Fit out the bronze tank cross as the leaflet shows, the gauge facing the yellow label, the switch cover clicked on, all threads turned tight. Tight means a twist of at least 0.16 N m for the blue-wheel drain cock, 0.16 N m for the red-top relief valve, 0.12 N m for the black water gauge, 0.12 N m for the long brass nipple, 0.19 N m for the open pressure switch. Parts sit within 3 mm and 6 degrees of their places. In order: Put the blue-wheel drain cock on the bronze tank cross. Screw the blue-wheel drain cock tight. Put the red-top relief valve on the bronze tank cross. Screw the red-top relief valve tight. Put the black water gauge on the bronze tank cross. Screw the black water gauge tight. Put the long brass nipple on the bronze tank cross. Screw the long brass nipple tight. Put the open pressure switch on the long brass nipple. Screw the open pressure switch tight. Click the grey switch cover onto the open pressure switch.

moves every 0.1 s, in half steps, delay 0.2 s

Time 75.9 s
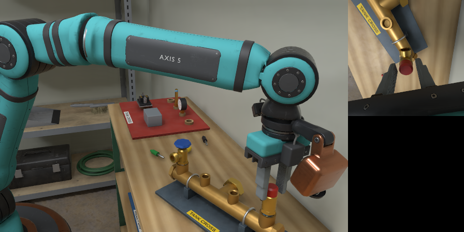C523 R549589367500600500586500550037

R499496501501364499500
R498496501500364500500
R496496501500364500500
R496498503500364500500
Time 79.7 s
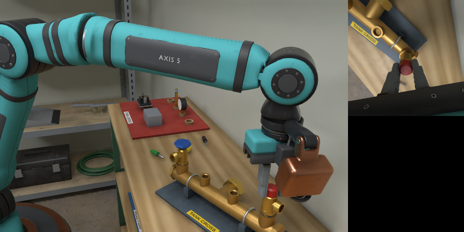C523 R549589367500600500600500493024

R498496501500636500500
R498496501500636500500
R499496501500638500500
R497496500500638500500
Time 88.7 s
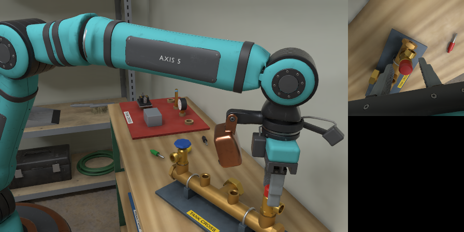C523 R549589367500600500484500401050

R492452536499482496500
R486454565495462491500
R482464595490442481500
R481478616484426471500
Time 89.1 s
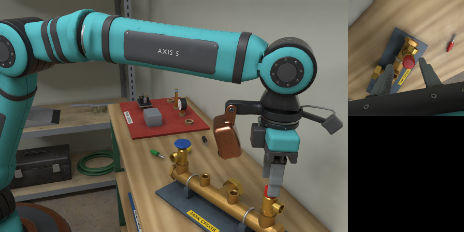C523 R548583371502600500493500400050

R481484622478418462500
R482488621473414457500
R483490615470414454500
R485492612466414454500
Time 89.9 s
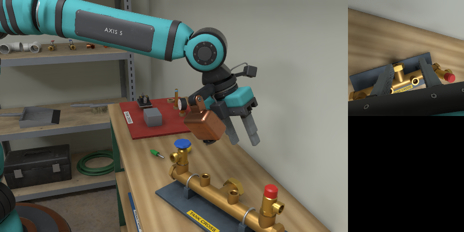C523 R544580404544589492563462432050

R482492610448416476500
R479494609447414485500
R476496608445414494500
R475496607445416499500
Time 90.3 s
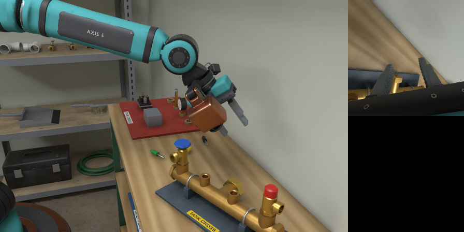C523 R541579424563578494577437487050

R476498607444416501500
R476496607445416499500
R477498607444416499500
R476498605444416499500
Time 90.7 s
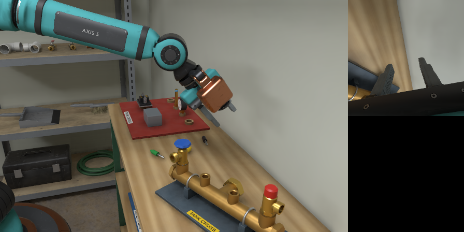C523 R538579439564577499572440536050

R475498605444416497500
R475498606444414496500
R475496606444414493500
R475498606444414492500
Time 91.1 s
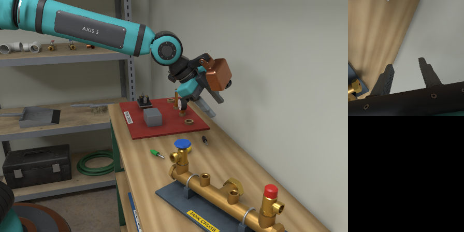C523 R534579456564577505543459580050

R475498606445416491500
R475498605446416493500
R474500607448414496500
R472500606448414502500
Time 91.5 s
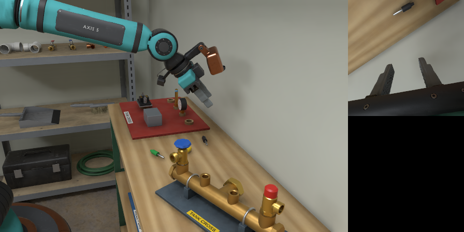C523 R531579473563577511498488599050

R471502606449414510500
R470502606450414517500
R466502606451414525500
R464502605452414531500
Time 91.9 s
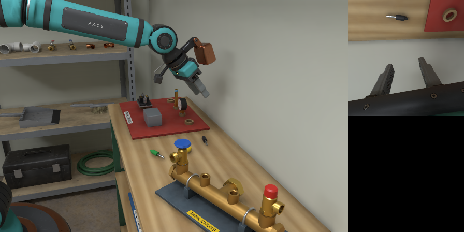C523 R526579490556582515453516587050

R464504605455414535500
R462504607458414537500
R463506609462414540500
R459512613466414541500
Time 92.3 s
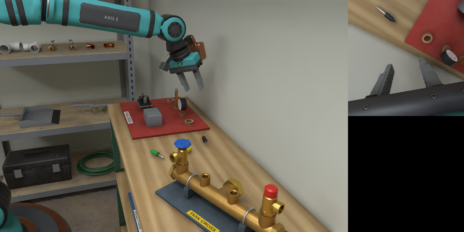C523 R521580507534593513416524548050

R460520616471416539500
R464534612476422533500
R470548600483434525500
R478554577491452516500
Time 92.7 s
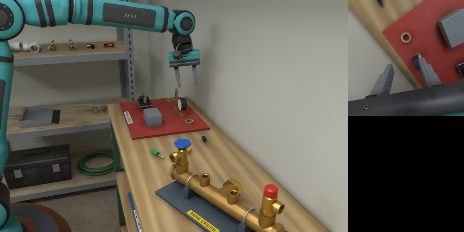C523 R515583526510599504400510500050

R484552548497472508500
R491540523499486504500
R495524509
R499512502
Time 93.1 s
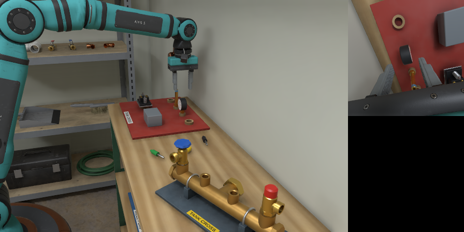C523 R511592538500600500404500473050

hold
hold
hold
hold
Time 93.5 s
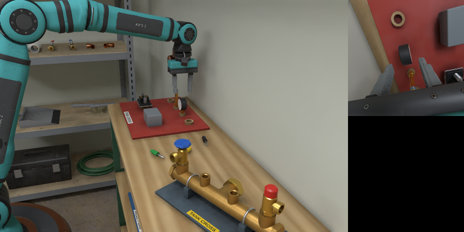C523 R511594539500600500404500472050

hold
R497498495
R498498493
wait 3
R499514498
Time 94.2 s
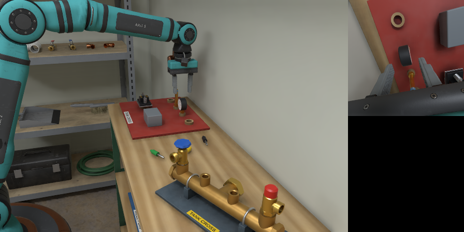C523 R511594538500600500404500472050

R499532498
R501550498
R501558498
R501556498
R499550498
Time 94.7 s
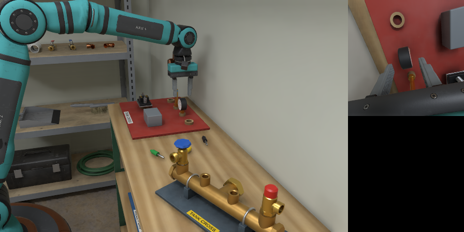C523 R511600538500600500404500472050

R499534498
R497522497
R498510499
hold
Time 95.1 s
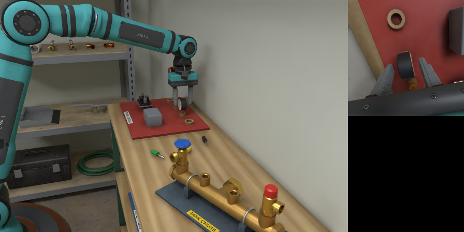C523 R512608538500600500404500472050

hold
hold
hold
R499498498500498500461
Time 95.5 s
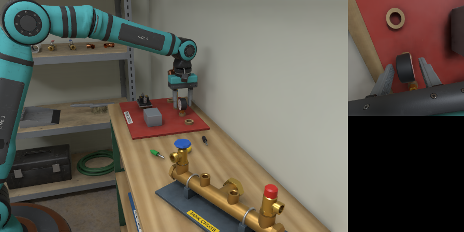C523 R512609538500600500404500472050

hold
hold
hold
R499490498
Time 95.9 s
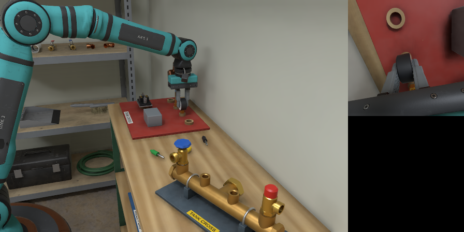C523 R512609538500600500404500471024

R499478498
R499452498
R497420495
R499386489
R499360477
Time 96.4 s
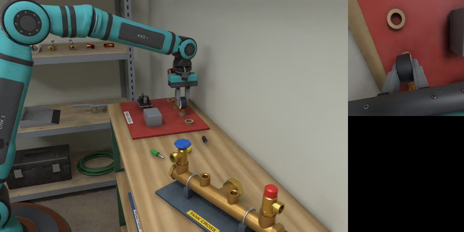C523 R512607538500600499404500471024

R501346456500498500500
R502348430500496500500
R505364401500494500500
R506390372500492500500
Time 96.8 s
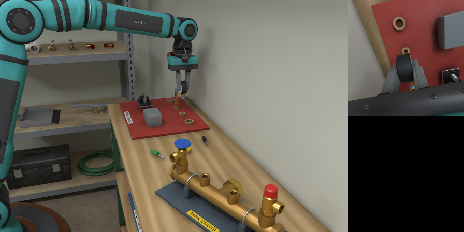C523 R512587535500600500404500471024

R508422351500488500500
R509452334500486500500
R510476327500484500500
R509490322498484499500
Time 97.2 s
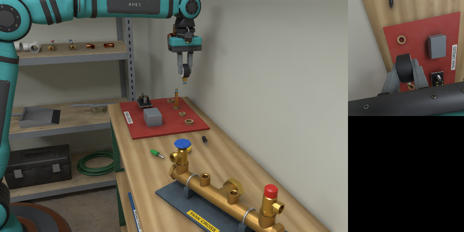C523 R513568518500600500406500467024

R509496322498484499500
R509498321498484499500
R511498322498482499500
R511500321498482499500
